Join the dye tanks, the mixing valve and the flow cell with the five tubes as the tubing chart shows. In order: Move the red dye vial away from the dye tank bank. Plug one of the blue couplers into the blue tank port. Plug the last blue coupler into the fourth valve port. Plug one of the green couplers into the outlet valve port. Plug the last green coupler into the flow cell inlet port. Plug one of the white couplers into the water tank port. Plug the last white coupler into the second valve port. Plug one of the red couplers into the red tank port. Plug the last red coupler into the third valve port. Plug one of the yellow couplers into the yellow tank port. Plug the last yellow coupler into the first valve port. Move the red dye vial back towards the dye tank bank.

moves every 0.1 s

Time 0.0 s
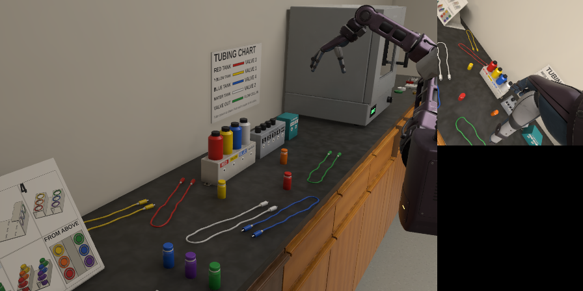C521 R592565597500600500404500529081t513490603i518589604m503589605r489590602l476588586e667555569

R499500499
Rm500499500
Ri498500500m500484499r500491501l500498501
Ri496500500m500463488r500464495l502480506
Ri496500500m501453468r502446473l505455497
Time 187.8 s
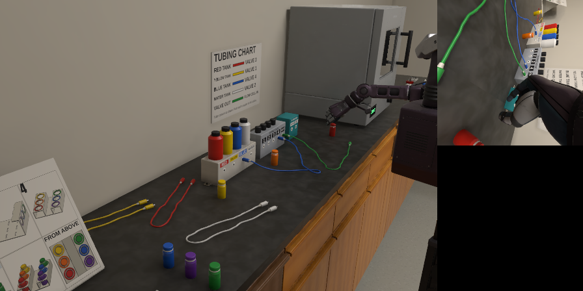C521 R629643699478577560415514450014t513521604i513558606m505536563r492534556l482532550e714600651

hold
hold
hold
hold
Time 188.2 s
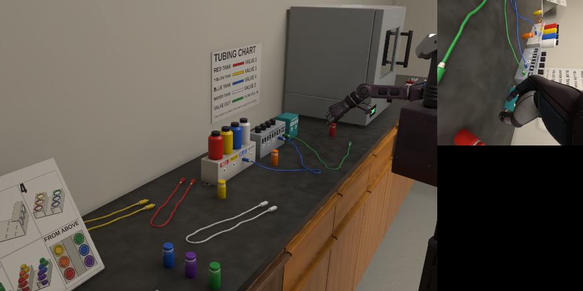C521 R630643700478577560415514450014t513521604i513558606m505536563r492534556l482532550e714600651

R503498494499504500500
R507496490499509501500
R512494485498515501500
R514493481497518502500
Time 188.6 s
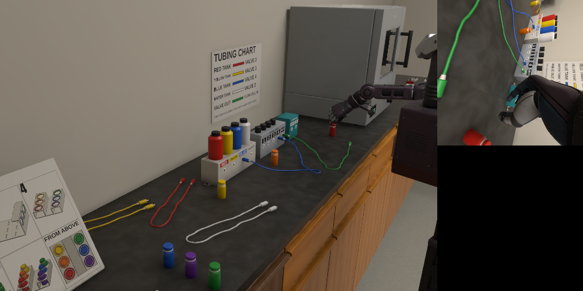C521 R633642696485578561408512462014t513521604i513558606m505536563r492534556l482532550e717599650

R515493480497520502500
R515493480497521502500
R515495481497521502500
R515498483497521503500
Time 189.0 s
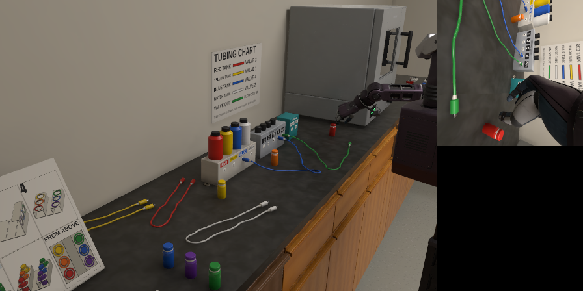C521 R640640688500580560401509488014t513521604i513558606m505536563r492534556l482532550e724598646

R514503487497521503500
R513509491498521503500
R511516495498521503500
R511520498498521503500
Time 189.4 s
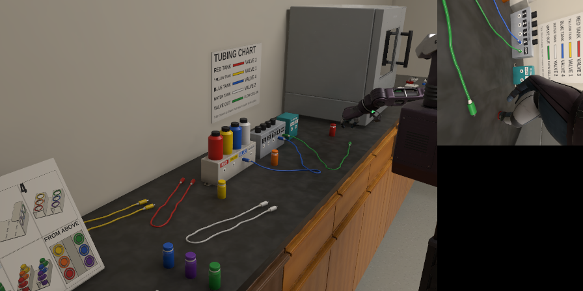C521 R645644685512582556401504516014t513521604i513558606m505536563r492534556l482532550e727600645

R510522500498520503500
R510521501499519503500
R508518500499515503500
R506513500500511502500
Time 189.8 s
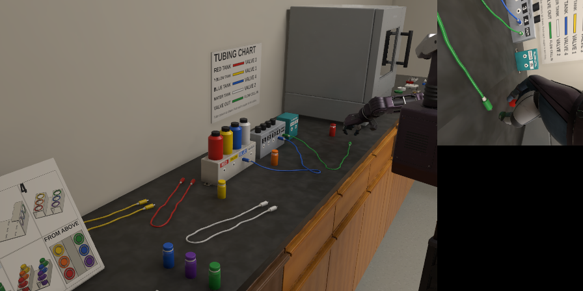C521 R649652686521584551408500538014t513521604i513558606m505536563r492534556l482532550e727602645

R502507499500506501500
hold
R499500499
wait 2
R498508497500497500500
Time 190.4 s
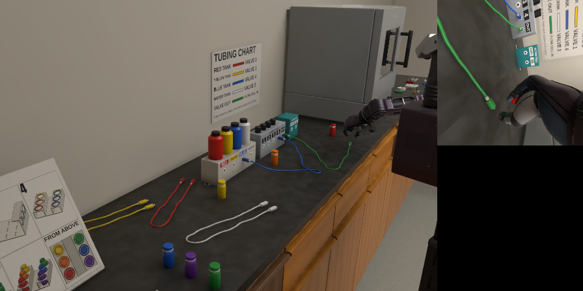C521 R650653686523584550409500542014t513521604i513558606m505536563r492534556l482532550e726603645

R497516495500495500500
R497521494500494500500
R498519496e499501501
R499517497e498501501
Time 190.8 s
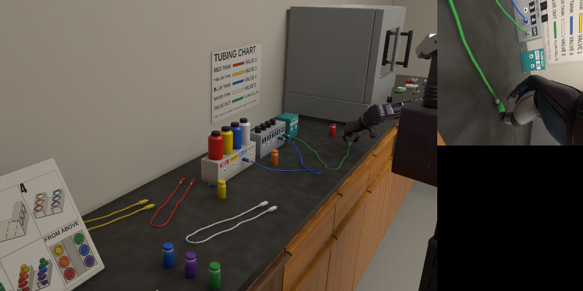C521 R649660684520584551407500536014t513521604i513558606m505536563r492534556l482532550e726605645

R499513498
R499508498
hold
hold
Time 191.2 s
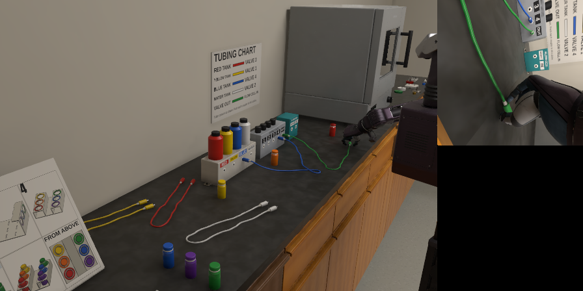C521 R649663684519584551407500536014t512521604i513557605m505536563r492534556l482532550e725605646

R500502500t500505500i500495500
hold
Rt501506500i501494500
Rt501505500i501493500
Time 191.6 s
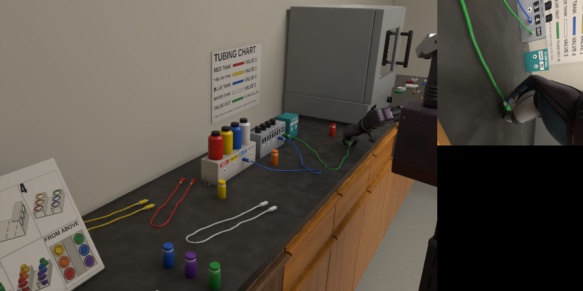C521 R648663684519584551407499536008t512526604i512555606m505536563r492534556l482532550e725605646

R501503500499500499500t501504500i501492499
R501502500t500504500i501491499
R501499500t500504500i501490499
R501491500t500504500
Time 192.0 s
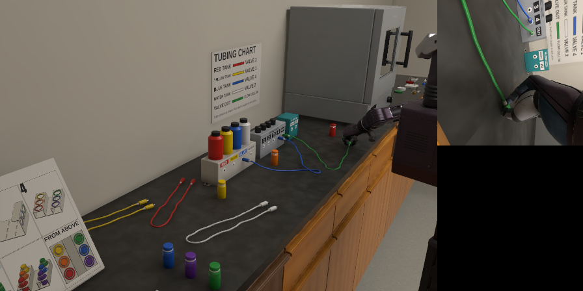C521 R648663684519584551406500535003t512529605i513552607m505536563r492534556l482532550e725605646

R500481500500499499500t500504499i501493498
R495470500499494499500t502510496i502491496m500500498r500500498l500500498
R490465501499489499500i501493497m500500497l501500498
R488470502499488499500t501509497r500500497
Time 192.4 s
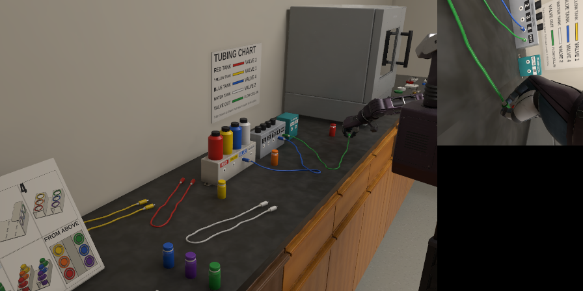C521 R647654685516584551404501529002t513529604i513550606m505537561r492534554l482532549e727602645

R490479503499490499500m500500497l501500498
R494489502499494499500i501491497m500500497r500500498l500500498
Rr500500498l500500498
Ri501492498m500500497r500500498l500500498
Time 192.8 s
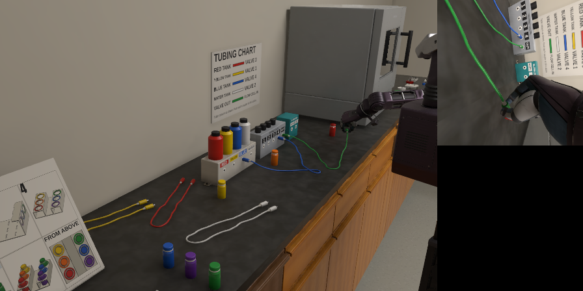C521 R644648686513585552402503519002t513529604i513550606m505537558r492534552l483532547e726601646

Rr500500498l500501498
Rm500500498
hold
Rr499501499l500501499 B501496506
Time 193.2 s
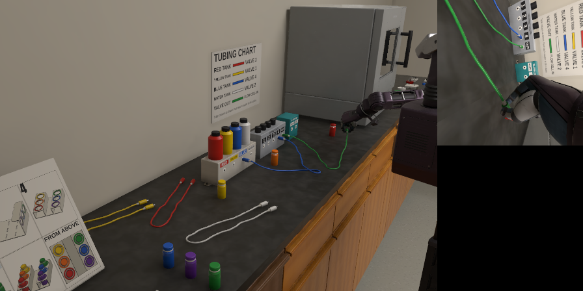C521 R644648686513585552402503519002t513529604i513550606m505537555r492534550l482533545e726601646

B502485520
B505472538
B507461553
R501502503 B509455561
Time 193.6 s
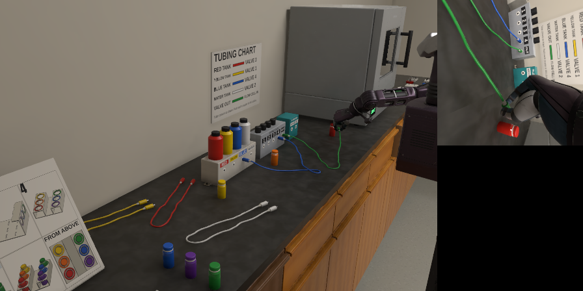C521 R635648692506585553400503508002t513529604i513550606m505537555r491535549l482534544e722601659

B509455561
B508461553
B505473538
B502486520
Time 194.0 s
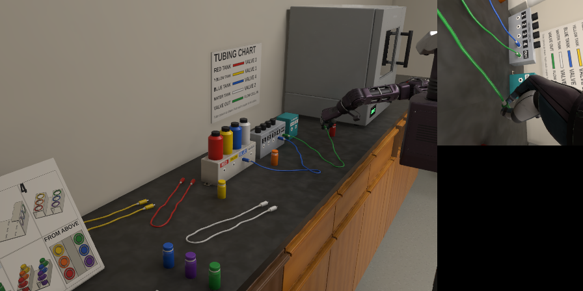C521 R623649698499585553400503494002t513529604i513550606m505537555r491535549l482534544e713601679

hold
hold
hold
hold
